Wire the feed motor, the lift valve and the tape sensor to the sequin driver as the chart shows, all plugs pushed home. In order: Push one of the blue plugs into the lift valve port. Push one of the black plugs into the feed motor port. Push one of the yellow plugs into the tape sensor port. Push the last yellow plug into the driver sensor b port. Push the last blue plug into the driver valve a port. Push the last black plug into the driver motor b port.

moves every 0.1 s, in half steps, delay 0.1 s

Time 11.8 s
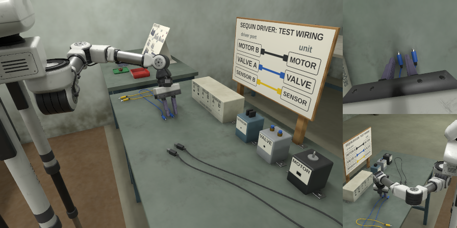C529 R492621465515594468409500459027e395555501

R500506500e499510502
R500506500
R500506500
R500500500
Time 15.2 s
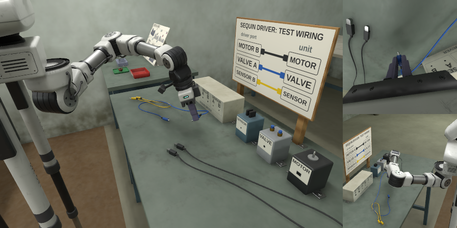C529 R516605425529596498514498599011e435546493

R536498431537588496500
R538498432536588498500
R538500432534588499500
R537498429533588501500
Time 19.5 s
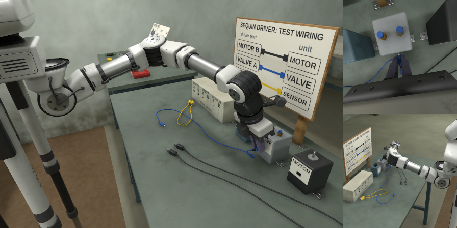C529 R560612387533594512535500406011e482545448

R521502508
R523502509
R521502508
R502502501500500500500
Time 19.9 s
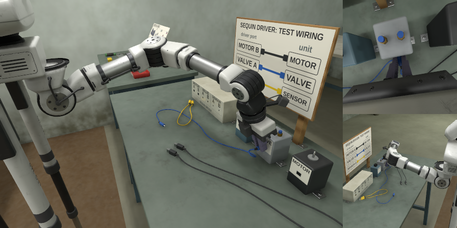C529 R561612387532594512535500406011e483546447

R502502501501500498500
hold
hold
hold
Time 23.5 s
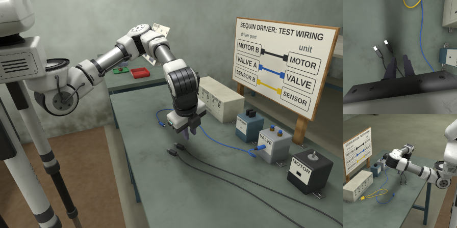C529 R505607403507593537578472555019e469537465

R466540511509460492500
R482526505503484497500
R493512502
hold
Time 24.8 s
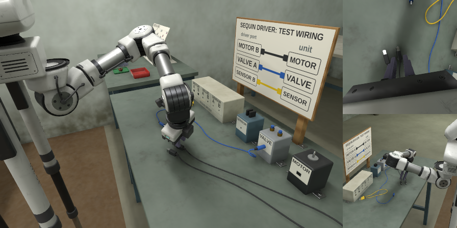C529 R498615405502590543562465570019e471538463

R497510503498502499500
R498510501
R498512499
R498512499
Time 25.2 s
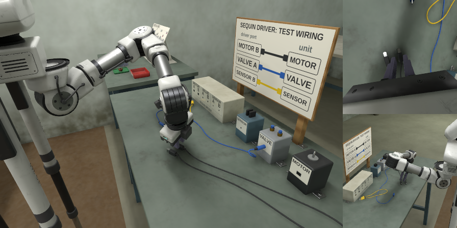C529 R497617406503591542563466570019e470539464

R500510500
R500508500
R500506500
R499504502
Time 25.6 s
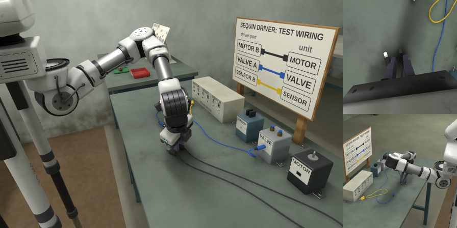C529 R497619406503591542563466570019e471540464

R499504502
R500506500
R500506500
R500500500
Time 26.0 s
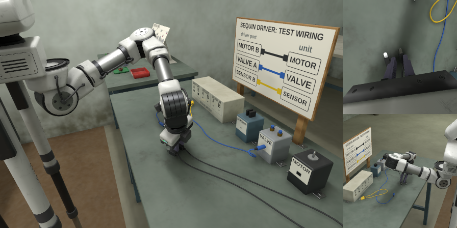C529 R497620406503591542563466570019e471541464

hold
hold
hold
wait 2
R502502501
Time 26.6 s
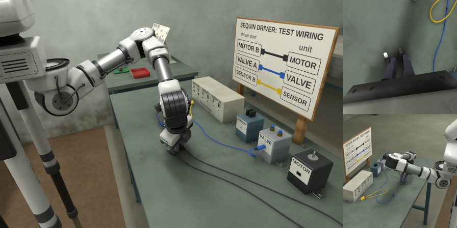C529 R497620406503591542563466570019e471541464

R502504501
R505504504
R508504509
R511506512
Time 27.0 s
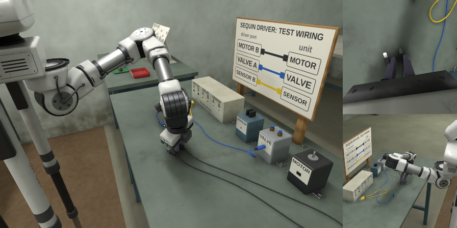C529 R498620406503590542563465570019e471541464

R509508511
R508508509
R505506505
R503502503
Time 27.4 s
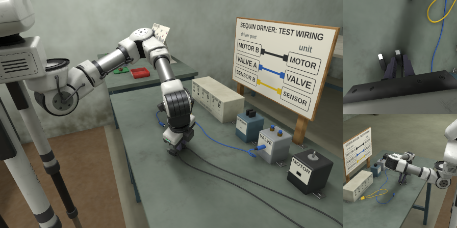C529 R499621408503591542563466570019e470541465

hold
hold
R500500500500500500497
hold
R502502501495502503500
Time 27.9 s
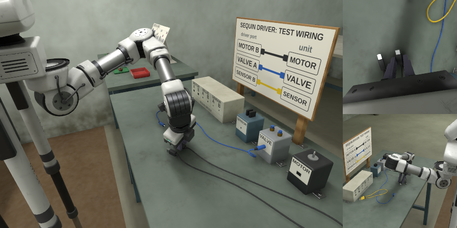C529 R500621408503591542563466570019e470541466

R501504502487502511500
R501506504478500519500
R501506504474500524500
R501506502475500522500
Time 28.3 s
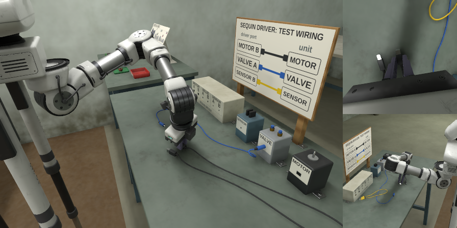C529 R500621409497594535565476572016e468544469

R500504500484500514500
R500502500
hold
R500500500500500500500
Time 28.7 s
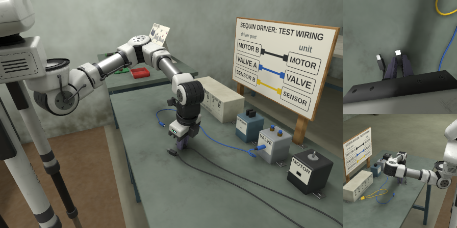C529 R500622409487596523567491573016e466548474

R500502500495500505500
R499502502488500511484
R499502504488500511500
hold
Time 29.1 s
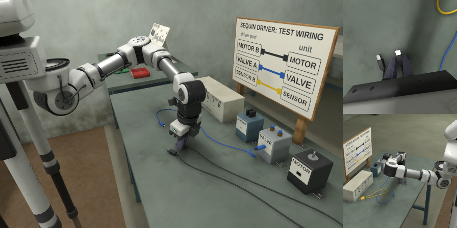C529 R500622409483597520568496574016e465550475

hold
hold
hold
R504476495500502500500
R512450487498510499500
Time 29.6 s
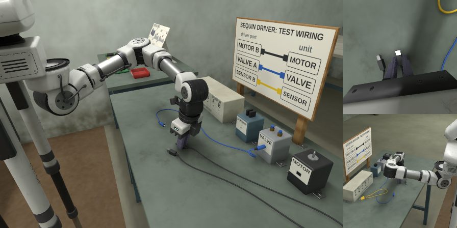C529 R500622409481597517568500574015e464551476

R527428470491532493500
R540426453484554489500
R556442437480564482500
R565466427480564476500
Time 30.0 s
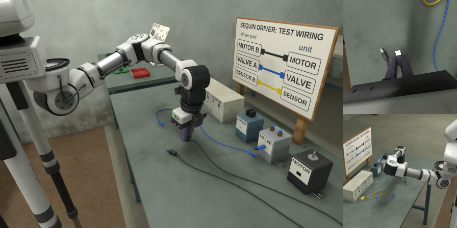C529 R505610404488598515581501558015e466546473

R569486420481564472500
R570494416484564468500
R570498414490564468500
R573498413498566470500
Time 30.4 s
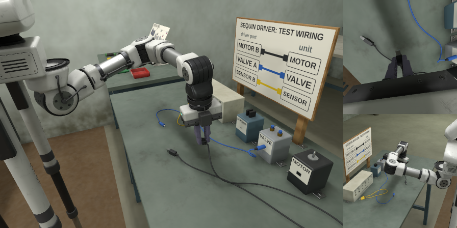C529 R518605389511599503598489517015e471549468

R573498411507568477500
R573500411513568483500
R571500412521568492500
R568500414526566497500
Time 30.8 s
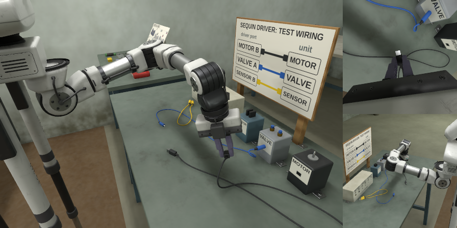C529 R533605371526596497592474471015e480550455

R566500415530564503500
R567500419531564507500
R574500423531566507500
R579504433527564506500
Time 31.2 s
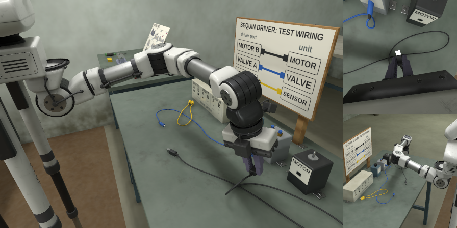C529 R547604354524597504569486429015e489549431

R581508457520552502500
R578510483513538498500
R560508503505522495500
R535506508
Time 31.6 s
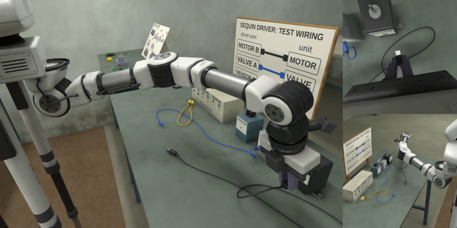C529 R563606344524597509538500407015e492552409

R517504507
hold
hold
hold
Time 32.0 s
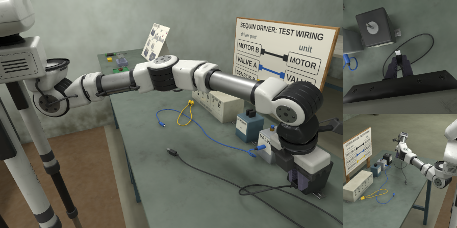C529 R568606345526596509534499406015e492553407

hold
R499504512
R497508524
R497514539
R498518543
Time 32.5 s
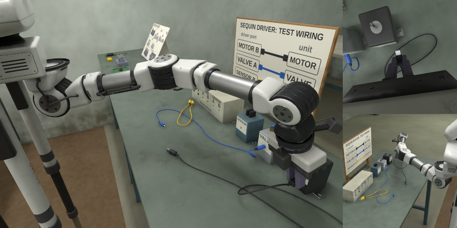C529 R567607348526596509534499406015e492553410

R504520538501500502500
R507516525
R509512513
R507506504
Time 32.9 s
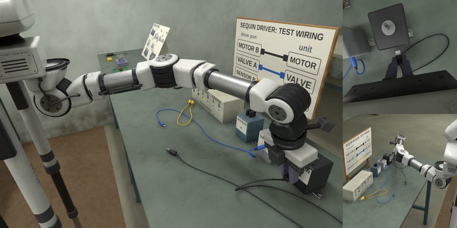C529 R568611355525596509534500406015e492554416

R504502501
hold
hold
R504500501
R508500502
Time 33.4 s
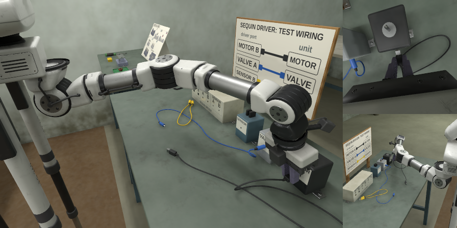C529 R569611355525596510534500406015e492555416

R510500503
R511500505
R513500506
R517500505
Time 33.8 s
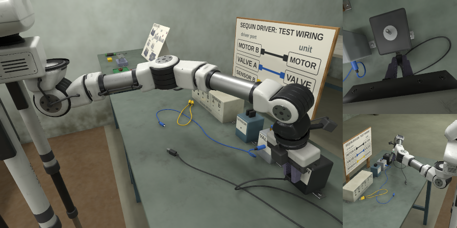C529 R570612356524597510534501406015e492555415

R517500505
R517500505
R519500506499500496500
R523500507
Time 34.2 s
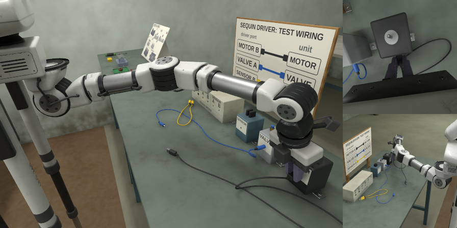C529 R571611356523597510534501406015e492556413

R500502500501500498500
R495502496501500498500
hold
hold
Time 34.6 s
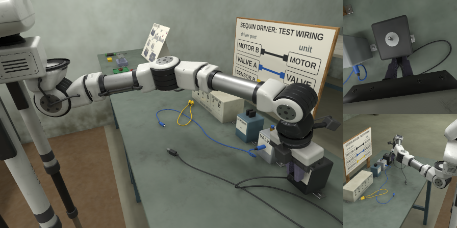C529 R572612357525596510535501406015e492555414

hold
hold
R500500500500500500500
hold
hold
hold
R500500500500500500514
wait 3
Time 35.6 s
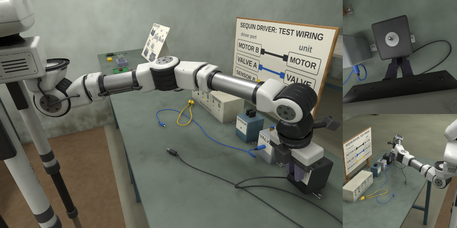C529 R572612357525596510535501406019e492555414

hold
hold
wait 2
R490474497
R476448504498498499500
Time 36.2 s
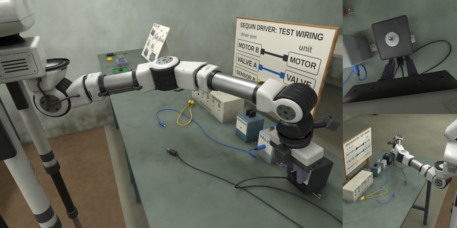C529 R572611357525596510535501406029e492555414

R462438537497490497500
R454452580495480495500
R452474609493474494500
R454492618491472493500
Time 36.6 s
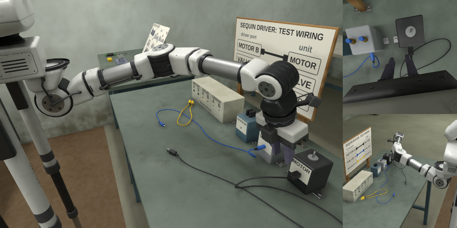C529 R564601367527596510543497410029e490548426

R455502620489472495500
R455504620487474496497
R455504622487474496500
R455504622487474494495
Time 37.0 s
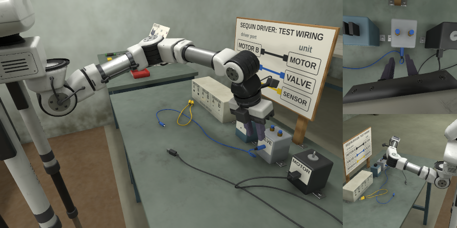C529 R555601391530595507559488420029e480545452

R455504622487472494500
R455504620489472495500e417512599
R453504622490472497500
R453504622495474496497
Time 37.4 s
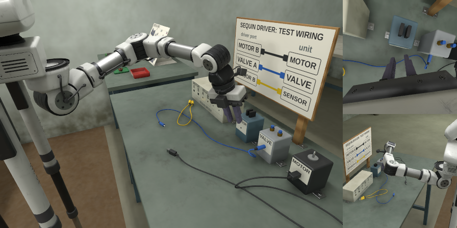C529 R545601415533594505572479434024e465546474

R455502622497472495500
R455502622499472496500
R454504624503472497500
R454504624505472495496
